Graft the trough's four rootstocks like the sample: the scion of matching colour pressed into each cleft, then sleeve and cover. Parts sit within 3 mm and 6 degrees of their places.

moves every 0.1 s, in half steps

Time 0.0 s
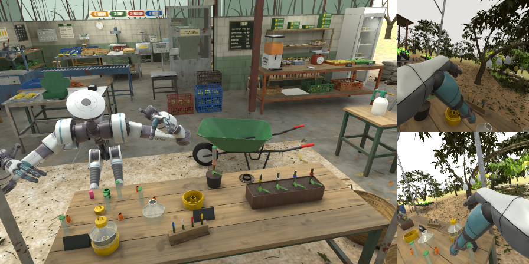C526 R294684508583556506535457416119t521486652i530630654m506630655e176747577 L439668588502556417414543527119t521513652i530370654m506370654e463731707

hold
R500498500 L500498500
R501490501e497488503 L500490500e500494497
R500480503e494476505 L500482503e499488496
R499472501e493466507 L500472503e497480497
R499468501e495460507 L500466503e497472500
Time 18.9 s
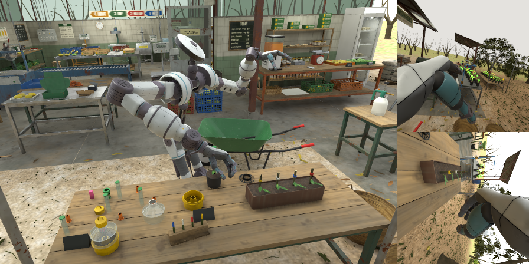C526 R530685503534562430590501545023t522536653i534579655m509580655e396593560 L658590731558556441419543461119t521513652i530370654m506370654e594662824

R473522484522532494500
R474522486523532496500
R474522486523530496500
R474520486520530496500
R471522485520532496500
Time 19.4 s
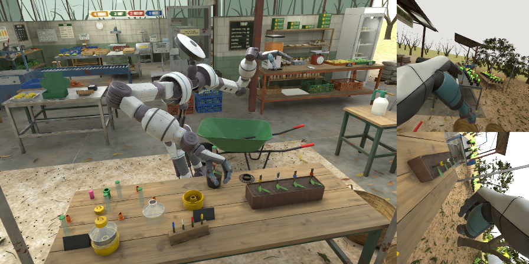C526 R522691499519575436598490517023t522536653i534579655m509580655e393597561 L658590731558556441419543461119t521513652i530370654m506370654e594662824

R471520485522532494500
R471522485523530496500
R471522485523530496500
R471522485522532494500
R471520485522532494500
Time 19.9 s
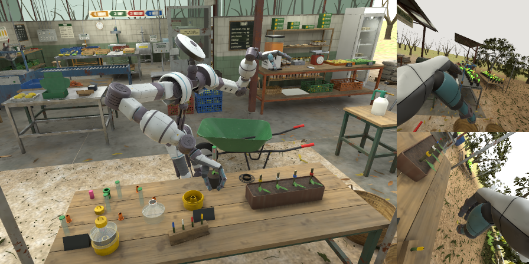C526 R514698496506586450598485486023t522536653i534579655m509580655e392599561 L658590731558556441419543461119t521513652i530370654m506370654e594662824

R471520488520532496500
R471520488517532495500
R472522490516532494500
R471520491516534494500
R471518491516534494500
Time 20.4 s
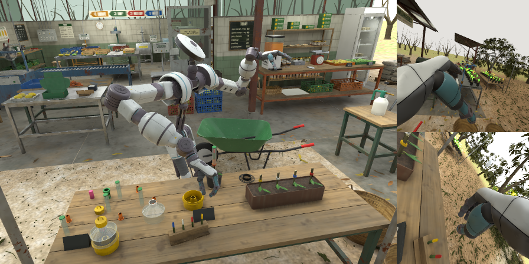C526 R506703493498593465588484455023t522536653i534579655m509580655e391601561 L658590731558556441419543461119t521513652i530370654m506370654e594662824

R471520491516534494500
R469520492516534494500
R469522492516534494500
R468520491516534494500
R469520492516534494500
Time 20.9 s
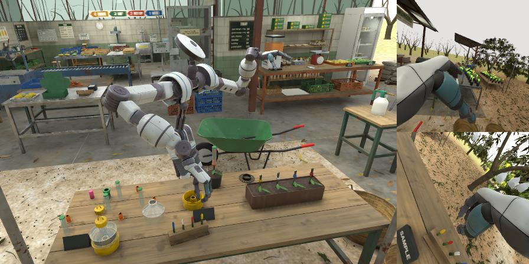C526 R498709492496598480568488428023t522536653i534579655m509580655e390602561 L658590731558556441419543461119t521513652i530370654m506370654e594662824

R469520492516534494500
R472518493516534494500
R476518494516534494500
R479520494516534494500
R479534494512526495500
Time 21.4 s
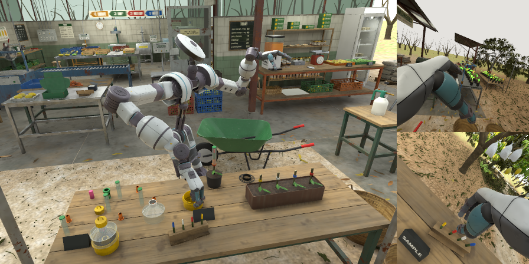C526 R491714491499600496542497409023t522536653i534579655m509580655e390603561 L658590731558556441419543461119t521513652i530370654m506370654e594662824

R478546496509518498500
R482550497504510499500
R490542498
R497526500
hold
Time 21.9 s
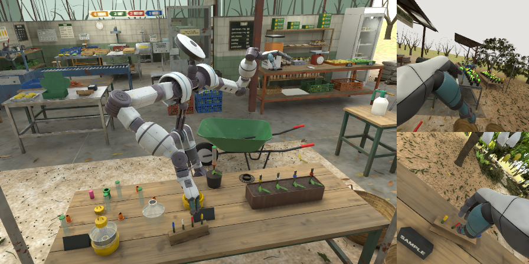C526 R487725490500600501534500406023t522536653i534579655m509580655e391608560 L658590731558556441419543461119t521513652i530370654m506370654e594662824

hold
hold
R499508496
R495520491
R494536490
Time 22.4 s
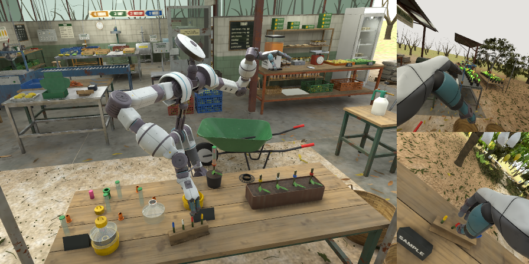C526 R487727490500600500534500406023t522536653i534579655m509580655e392610559 L658590732558556441419543461119t521513652i530370654m506370654e594662824

R494546490
R496548493
R499540499t500503500i500498500m500498500
R501532501t500506500i500495500m500495500
R500524500
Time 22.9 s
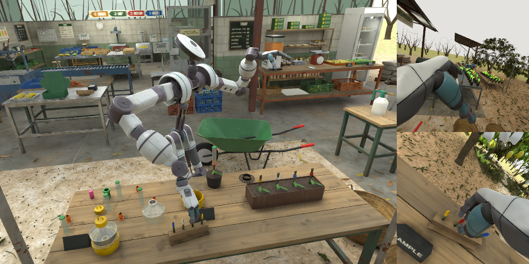C526 R486737488500600500534500406019t522539653i534577655m509578655e394617558 L658590731558556441419543461119t521513652i530370654m506370654e594662824

R500512500t500505500i500495500m500495500
R500504500t500505500i500495500m500495500
Ri500495500m500495500
Rt499505500i500495500m500495500
Rt499505500i500494500m500495500
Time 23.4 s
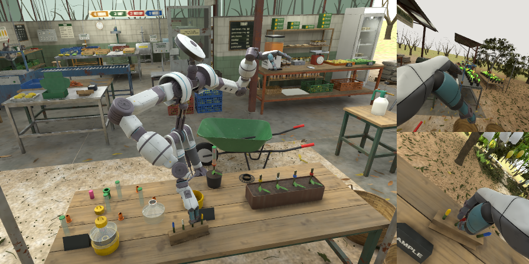C526 R486739488500600500534500406005t522545653i534570655m509571655e394618558 L658590731558556441419543461119t521513652i530370654m506370654e594662824

Rt500505500i500494500m500495500
Rt500501499i500499499m500499499
Rt500503499i499499499m500499499
Rt500503498
Rt500505499i499497500m500497499
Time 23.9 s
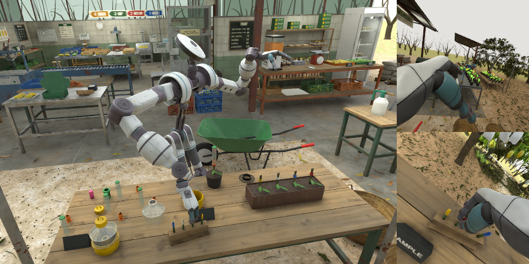C526 R486739488500600500534500406000t521548653i534567655m509568655e394618558 L658590731558556441419543461119t521513652i530370654m506370654e594662824

R500498500
R500484500
R500464500m500497499
R500436500
R503416503
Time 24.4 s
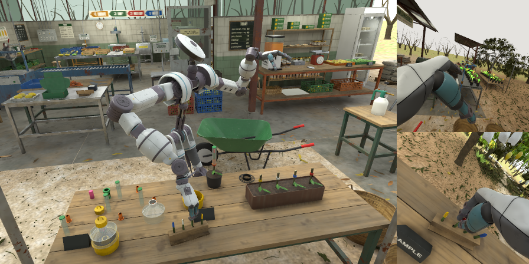C526 R486734488500600500534500406000t521548654i534566655m509568655e393613559 L658590731558556441419543461119t521513652i530370654m506370654e594662824

R517402507
R533402513501502499500
R550408520
R562418525501502501500
R576438529
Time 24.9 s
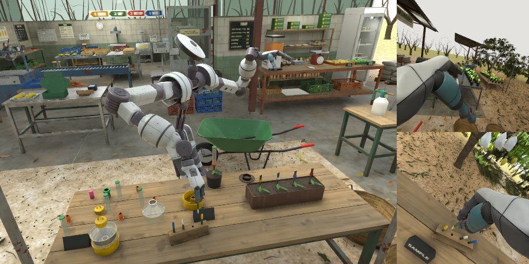C526 R496707492501600500533500406000t521548654i534566655m509568655e391605561 L658590732558556441419543461119t521513652i530370654m506370654e594662824

R590456535500502500500
R597472540500502500500
R600478540500504500500
R601482539
R600482540500502500500
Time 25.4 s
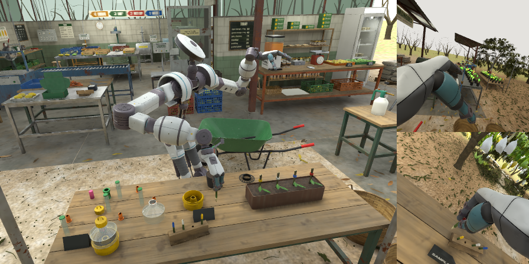C526 R520699502501600500530500405000t521548654i534566655m509568655e400627555 L658590731558556441419543461119t521513652i530370654m506370654e594662824

R600482540499502501500e579606481
R601482542499502501500e592596483
R601482542499504501500e600586486
R601484542
R601482542500502500500
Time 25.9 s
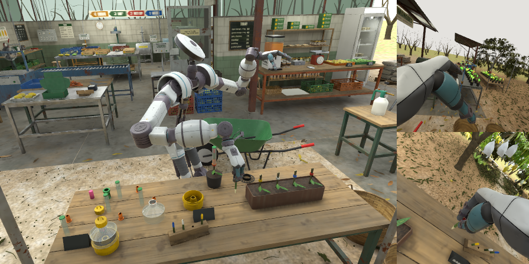C526 R547694513500600500528500404000t521548654i534566655m509568655e424652551 L658590731558556441419543461119t521513652i530370654m506370654e593662824

R600482540500502500500
R600482540499502501500
R598482542499502501500
R599482543500504500500e613524507
R600482540500504500500e613516510
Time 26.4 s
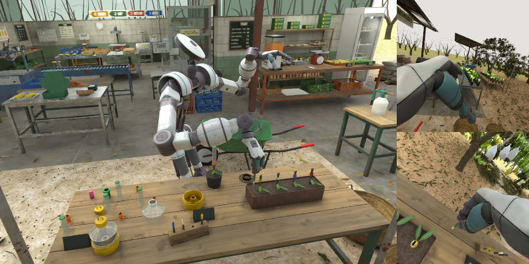C526 R573690524499600501525501403000t521548654i534566655m509568655e454663551 L658590731558556441419543461119t521513652i530370654m506370654e593662824

R600482540e614512514
R598484542499502501500e611508520
R598480542e609502521
R599480543500504500500e608496525
R599486543
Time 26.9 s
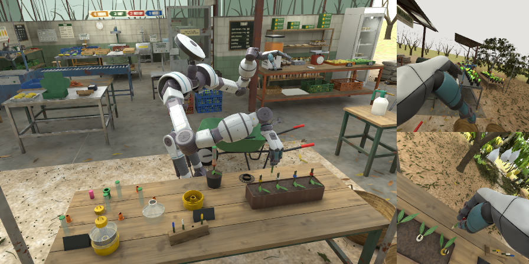C526 R599685535498600501523501403000t521548654i534566655m509568655e484665556 L658590731558556441419543461119t521513652i530370654m506370654e594662824

R601484542499502499500
R600492540497502500500
R600498540
R601500542499504499500e596482546
R601506542e592478550
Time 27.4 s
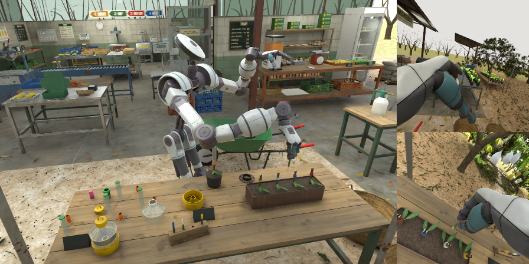C526 R626683545498600501520501402000t521548654i534566655m509568655e511661567 L658590731558556441419543461119t521513652i530370654m506370654e593662824

R601510542499502499500e591480555
R598514542500502500500e591480561
R598516542e588476566
R600512540499502499500e588470572
R595512539497504497500e586464576
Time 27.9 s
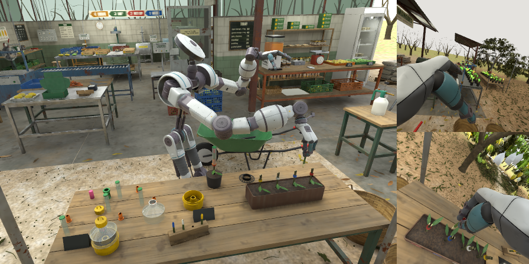C526 R652686556497600501518502402000t521548654i534566655m509568655e535654584 L658590731558556441419543461119t521513652i530370654m506370654e593662824

R586516536e579466577
R568510528499502499500e558468563
R544506517
R521506506
hold
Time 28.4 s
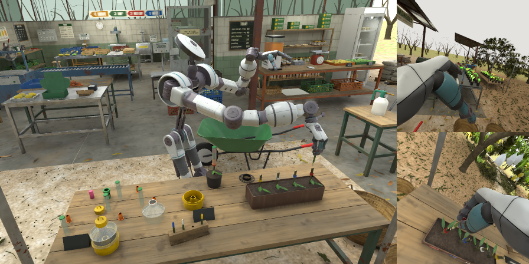C526 R668688563497600501516501401000t521548654i534566655m509568655e550646599 L658590732558556441419543461119t521513652i530370654m506370654e593662824

hold
hold
hold
hold
R500504503499506499500
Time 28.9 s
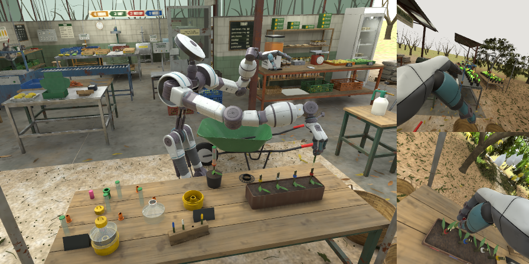C526 R668688563498600501516501401000t521548654i534566655m509568655e550647599 L658590731558556441419543461119t521513652i530370654m506370654e593662824

R498508504497510497500
R500516506496514496500
R500522506496514496500
R501532504
R500540500499504499500
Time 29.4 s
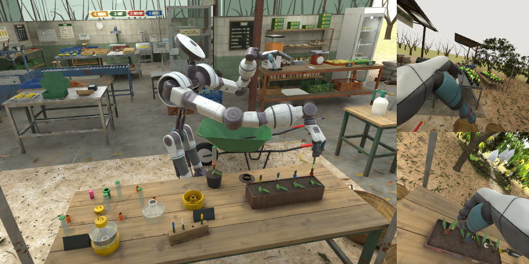C526 R668693564501600498506498400000t521548654i534566655m509568655e550649602 L658590731558556441419543461119t521513652i530370654m506370654e593662824

R500536500
R500526500500500500500
R500514500
R500510500i500498499
Rt500501499i500501499m500501499
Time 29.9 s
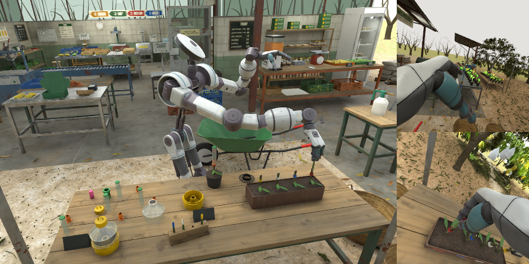C526 R668699564501600498506498400000t521548654i534566655m509568655e550652603 L658590731558556441419543461119t521513652i530370654m506370654e593662824

Rt500493500i501512501m500507500
R500504500t500489500i501510500m500511500
Rt500488500i501513500m500511500
Rt500493500i499506499
Ri499503500
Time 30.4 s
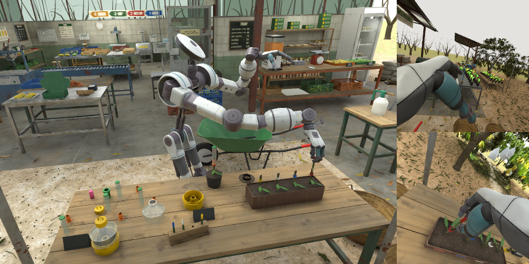C526 R668700564501600498506498400022t521537653i535580655m509579654e550652603 L658590731558556441419543461119t521513652i530370654m506370654e593662824

Ri499500500
R500498500
R500496500m500499500
R500490500
R500478500
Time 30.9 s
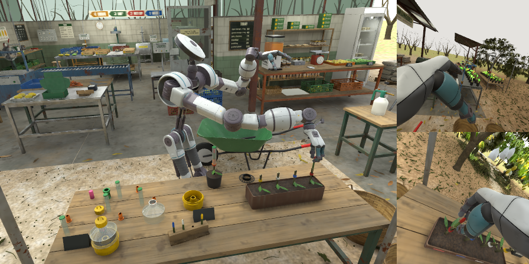C526 R668699564501600498506498400023t521536653i534580655m509580654e550652603 L658590731558556441419543461119t521513652i530370654m506370654e593662824

R500464497
R499460487508500501500
R500464473518500503500
R502478460522500504500
R505492458524500503500
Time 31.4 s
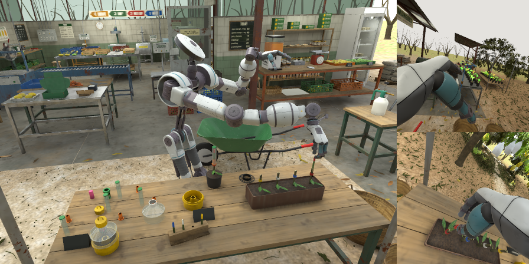C526 R668691560500600506506506400023t521536653i534580655m509579654e553643603 L658590731558556441419543461119t521513652i530370654m506370654e593662824

R503502473515502502500
hold
hold
hold
hold
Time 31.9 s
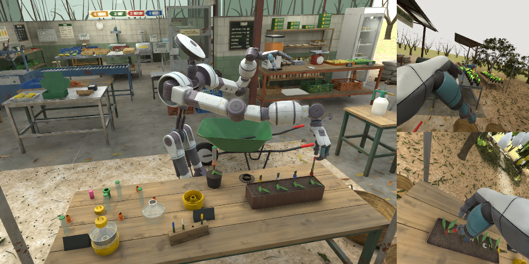C526 R668690556499599515505515401023t521536653i534580655m509579654e556637606 L658590732558556441419543461119t521513652i530370654m506370654e593662824

hold
R500500497
hold
R500500500
hold
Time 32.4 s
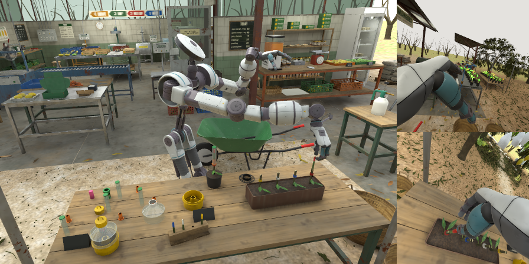C526 R668690556499599515505515401023t521536653i534580655m509579654e556637606 L658590731558556441419543461119t521513652i530370654m506370654e593662824

hold
hold
R500510500501498499500
R500522500
R499534501
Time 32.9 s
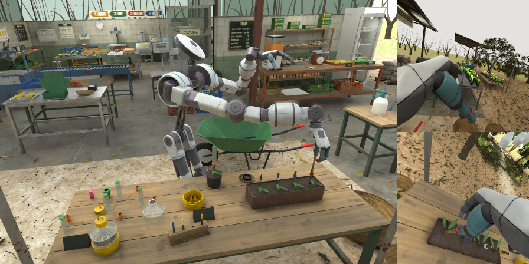C526 R668693556499599516506516401023t521536653i534580655m509579654e555639605 L658590731558556441419543461119t521513652i530370654m506370654e593662824

R500532503
R500528503
hold
hold
Rt501499501
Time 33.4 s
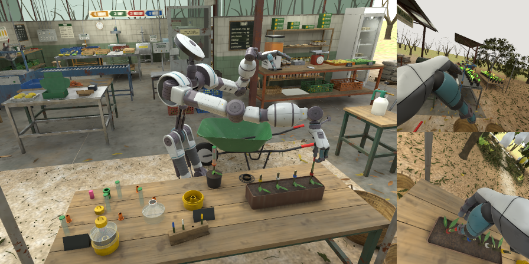C526 R668694557500599517506517402022t521538653i534580655m509579654e555639606 L658590732558556441419543461119t521513652i530370654m506370654e593662824

R502526496t501498501
R500530497
R500532497t502498501
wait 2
R503532497
Rt501497502
